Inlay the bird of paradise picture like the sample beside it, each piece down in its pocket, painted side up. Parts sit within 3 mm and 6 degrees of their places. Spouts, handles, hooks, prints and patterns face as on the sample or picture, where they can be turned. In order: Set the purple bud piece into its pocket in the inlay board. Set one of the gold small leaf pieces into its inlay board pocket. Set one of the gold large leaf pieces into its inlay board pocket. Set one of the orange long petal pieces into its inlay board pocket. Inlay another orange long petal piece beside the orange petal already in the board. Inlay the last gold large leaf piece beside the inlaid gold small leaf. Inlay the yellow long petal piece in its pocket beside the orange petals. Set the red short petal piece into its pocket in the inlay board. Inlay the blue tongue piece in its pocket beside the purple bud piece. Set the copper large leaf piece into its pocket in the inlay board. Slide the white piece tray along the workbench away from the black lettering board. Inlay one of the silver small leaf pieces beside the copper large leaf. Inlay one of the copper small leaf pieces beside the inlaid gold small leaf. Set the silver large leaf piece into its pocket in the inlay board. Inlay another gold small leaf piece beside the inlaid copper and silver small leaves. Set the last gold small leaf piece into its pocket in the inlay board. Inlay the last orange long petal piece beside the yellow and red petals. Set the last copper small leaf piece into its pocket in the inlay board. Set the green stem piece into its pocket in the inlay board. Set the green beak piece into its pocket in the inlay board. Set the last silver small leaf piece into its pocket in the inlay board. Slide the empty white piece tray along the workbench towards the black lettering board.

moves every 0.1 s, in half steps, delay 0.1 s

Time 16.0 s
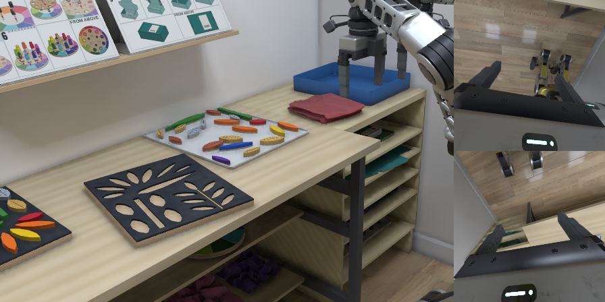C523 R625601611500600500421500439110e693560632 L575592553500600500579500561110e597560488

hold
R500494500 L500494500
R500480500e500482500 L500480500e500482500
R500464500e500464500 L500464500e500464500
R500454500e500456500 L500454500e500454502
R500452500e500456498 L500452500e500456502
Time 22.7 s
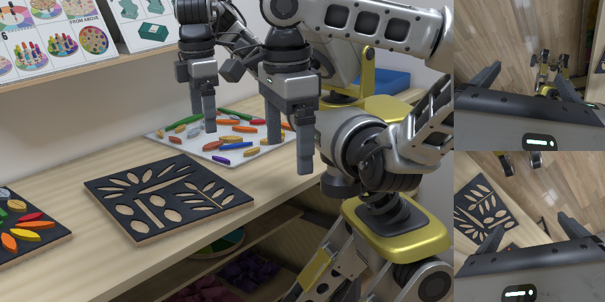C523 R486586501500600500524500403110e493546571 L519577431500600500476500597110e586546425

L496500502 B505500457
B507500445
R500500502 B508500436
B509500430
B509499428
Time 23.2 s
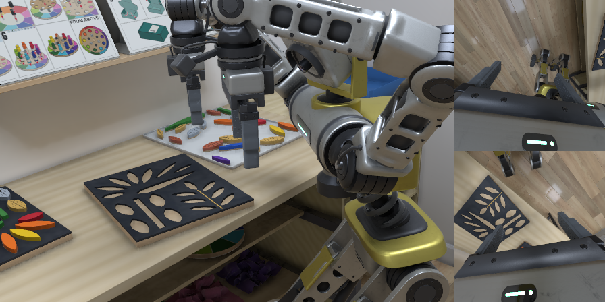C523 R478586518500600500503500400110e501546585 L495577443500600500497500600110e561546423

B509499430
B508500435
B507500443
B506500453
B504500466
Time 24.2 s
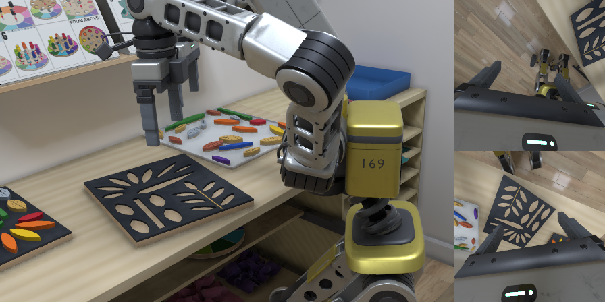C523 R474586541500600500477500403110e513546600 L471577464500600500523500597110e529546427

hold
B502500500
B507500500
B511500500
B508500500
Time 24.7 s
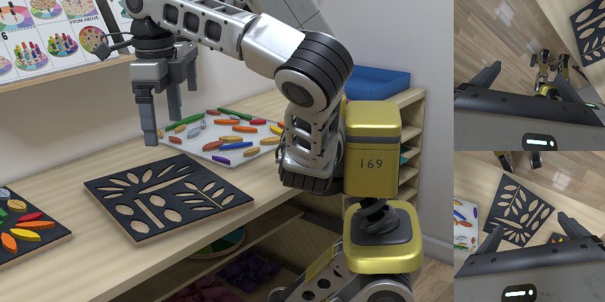C523 R472586542500600500477500403110e511546600 L469577465500600500523500597110e527546428

hold
hold
hold
hold
hold
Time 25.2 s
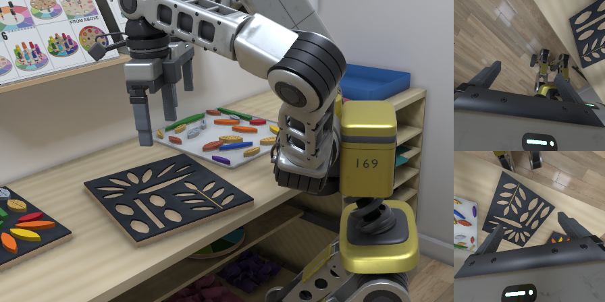C523 R471586542500600500477500403110e510546601 L468577465500600500523500597110e526546428

hold
R503502512500502500460 L492498503500500504500
R505506526500504500460 L481496506503502510500e489508491
R507510541500506500460 L469494510504502518500e480518484
R510516553500508500460 L459492511506502521500e478520480
R513524563500510500468 L451490514507504527500e478520482
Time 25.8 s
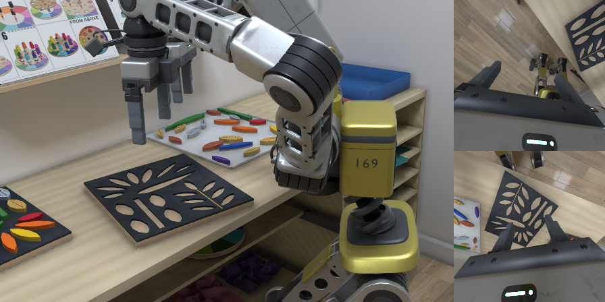C523 R473589550500600500473500404033e513546609 L462576467488599503524500597110e522549425

R514532567500512500500 L446488518507504529500e483514488
R512538567500512500500 L446488516507504529500
R512540569500510500500 L449488514507504527500
R514544569500510500500 L461490513507502523500
R514548569500512500500e530524555 L475492509506502515500
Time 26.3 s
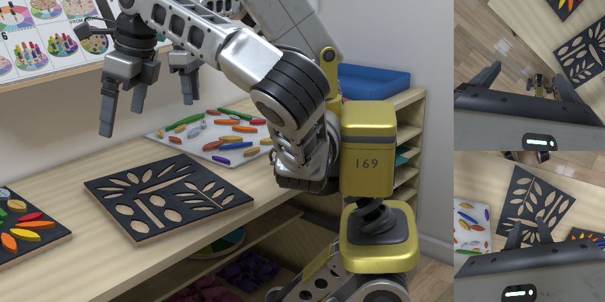C523 R476599569500600500463499407030e520552626 L449573471464593510528500596110e519551423

R514552569502512498500e532526553 L487496506503502508500
R514552567500510500500e532532553
R512556569500510500500e532538553
R512560569500512500500e534540548
R514562569502512500500e536542546
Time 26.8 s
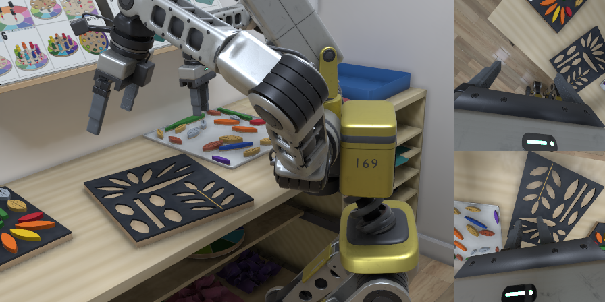C523 R479612586500600500454500411030e529561641 L447573472461591512528500596110e519552423

R514564569502510500500e535546544
R514566567500510500500e537548542
R514570567500512500500e539550538
R514572569500512500500e542552535
R512574569500510500500
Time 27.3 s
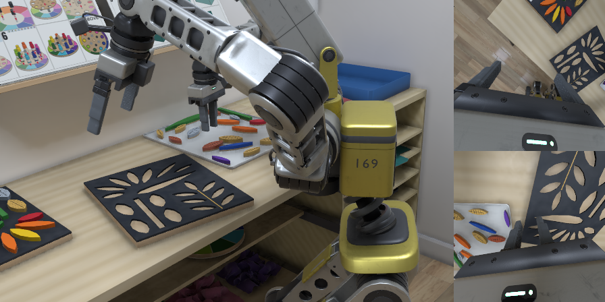C523 R483631604500600500445500417030e540575652 L447573471461591512528500596110e519552423

R512576569500510500500
R514576567502510500500e541562525
R513572563502510500500e534560518
R510566555500510500500e534554514
R507550541500508500500
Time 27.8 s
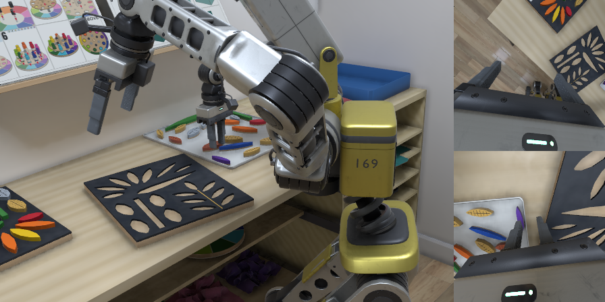C523 R487651622500600500437500422030e550591658 L447573472461591512528500596110e519552423

R505532530
R504516514502502500500 L500500498
R500506504
hold
hold
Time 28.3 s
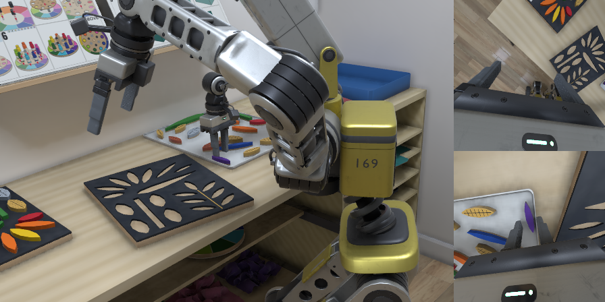C523 R487658628500600500435500424030e552593658 L447573471461591512528500596110e519552423

R500512500
R500524500500498500500
R500526500
R500520500
R500510500
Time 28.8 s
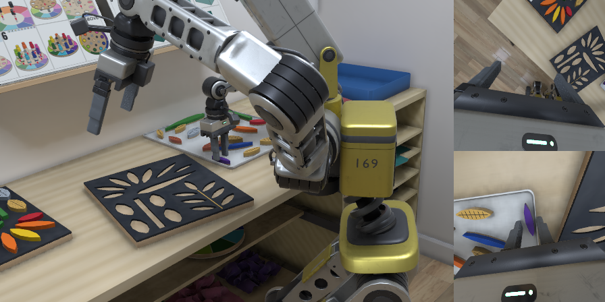C523 R488663628500600500435500424030e551594658 L447573471461591512528500596110e519552423

hold
hold
R500500500500500500478
hold
hold
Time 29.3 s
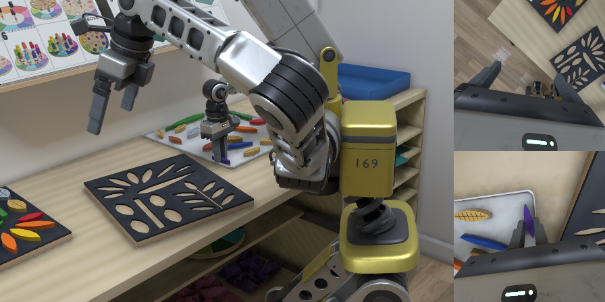C523 R487663628500600500435500424015e551594658 L447573471461591512528500596110e519552423

hold
R500490500
R500470500
R498458498500504502500
R494458497500510500500
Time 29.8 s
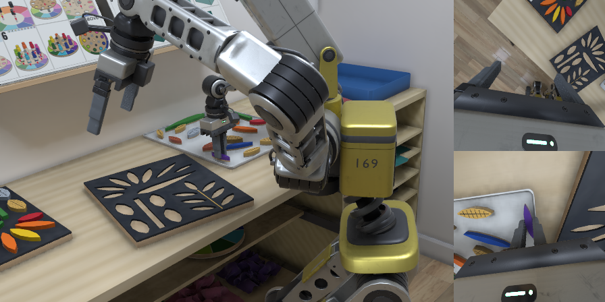C523 R487656627500600500434500425015e552594658 L447573471461591512528500596110e519552423

R489466493500518500500
R483476492500526500500
R481484490500530500500
R479492488500534500500
R478498486498536500500
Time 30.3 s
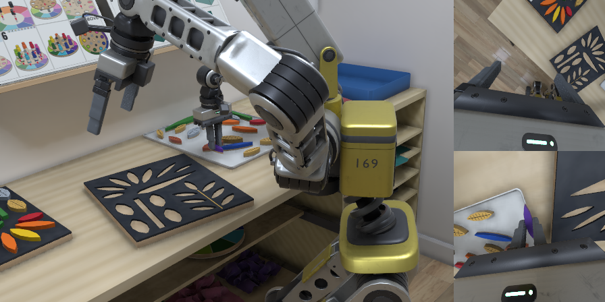C523 R483652625500600500418500443015e547590658 L447573471461591512528500596110e519552423

R478500486498538500500
R479500488500538500500
R477500489500536500500
R477500489500536502500
R478500486500536502500
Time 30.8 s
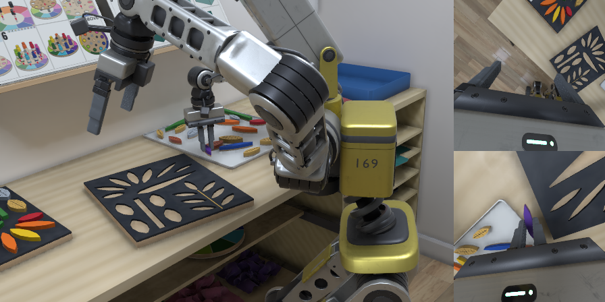C523 R477652622500600500403500475015e540588656 L447573471461591512528500596110e519552423

R479500488500536500500
R479500488500536500500
R479500488500538500500e475486489
R476500487500538500500
R476500487500536500500
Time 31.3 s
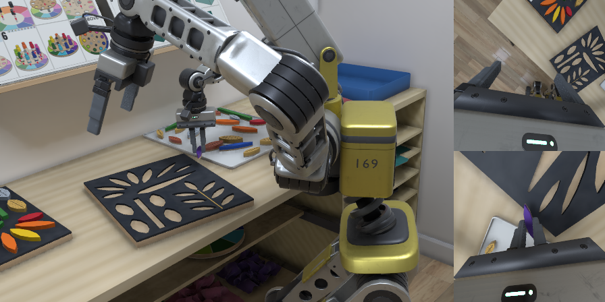C523 R470651618500600500401500513015e533585653 L447573471461591512528500596110e519552423

R479500488500536500500
R479500488500536500500
R478500486500536500500
R476502487500536502500
R477502489498538502500
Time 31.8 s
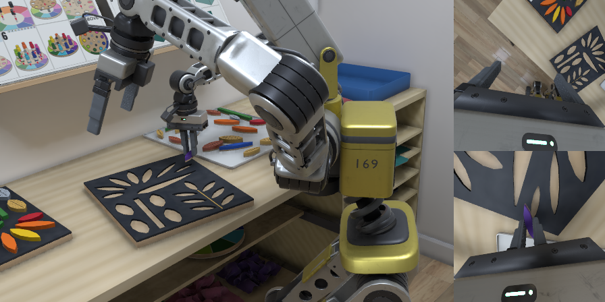C523 R465652615500600500410500543015e526584650 L447573471461591512528500596110e519552423

R479506490498536500500
R481508490500532500500e476494487
R485512490500526500500e481492488
R489514493500518500500
R494512497500510500500
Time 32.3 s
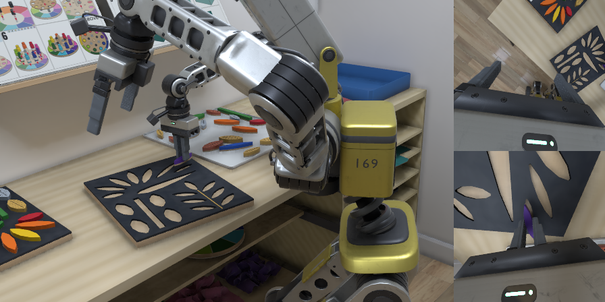C523 R460655612500600500425500566015e521583647 L447573471461591512528500596110e519552423

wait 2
R500500500500500500500
hold
R500506500
R502514500
R502518502
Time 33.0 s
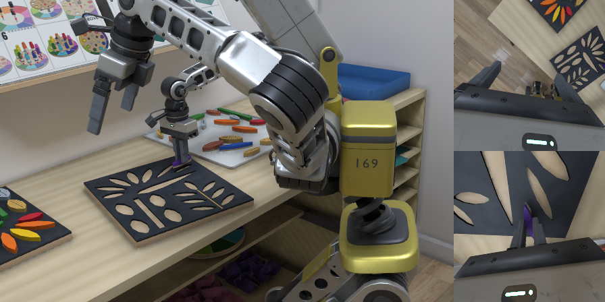C523 R460656612500600500426500567015e520584647 L447573471461591512528500596110e519552423

R500516502
R500512500
R500510498
R500508500
hold
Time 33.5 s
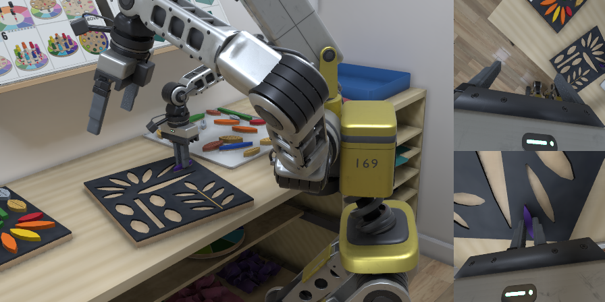C523 R460660612500600500426500567015e520585647 L447573471461591512528500596110e519552423

R500502500
hold
hold
R500502500500500500510
R500502500500500500508
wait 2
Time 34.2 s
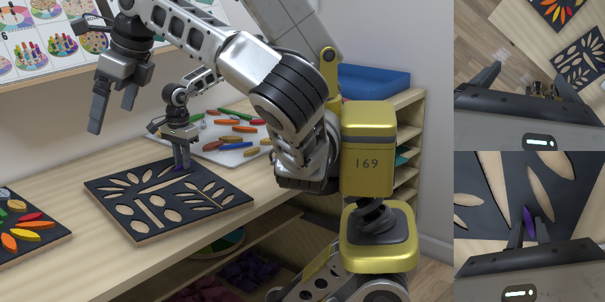C523 R460660612500600500426500567023e520585647 L447573471461591512528500596110e519552423

R500490500
R500474500
R499464510500502500500
R499466526
R503472546500504500514
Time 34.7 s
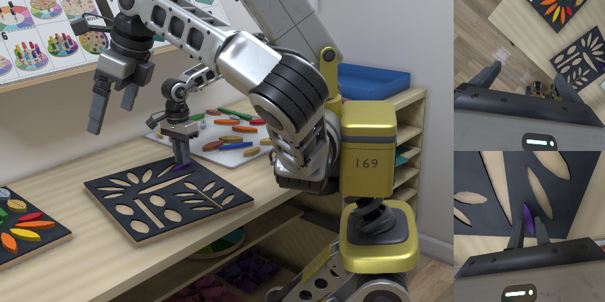C523 R459654615500600500426500568023e522584648 L447573471461591512528500596110e519552423

R510480567500506500500
R525486578500508500500
R547494577502510500500
R566500567502510500500e578514527
R581500553500510500500
